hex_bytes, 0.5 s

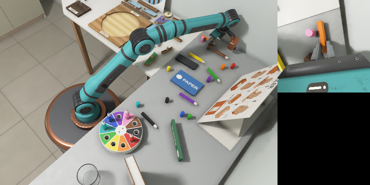R 482 1006 1075, -22 95 22, 71 0 71, 19. Base. Camera 1027, -1 84 54, 100 1 0

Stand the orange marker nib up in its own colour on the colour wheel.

8C765A49870B749751E0E800800800
